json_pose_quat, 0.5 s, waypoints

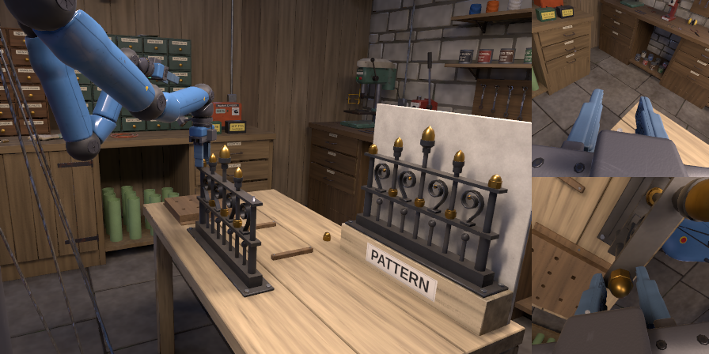R 524 225 262, 0 0 -100, -73 -69 0, 36. L 493 496 525, 79 54 -29, 57 -82 0, 40. Base. Camera 76 -1082 573, 45 85 -25, 89 -46 3
{"right": {"position": [0.524, 0.225, 0.262], "rotation": [0.001, -0.919, 0.395, -0.001], "gripper": 0.036}, "left": {"position": [0.493, 0.496, 0.525], "rotation": [0.177, -0.766, -0.238, -0.570], "gripper": 0.040}, "base": [0.000, 0.000, 0.000]}

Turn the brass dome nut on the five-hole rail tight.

{"right": {"position": [0.523, 0.226, 0.262], "rotation": [0.002, -0.994, -0.109, 0.000]}}
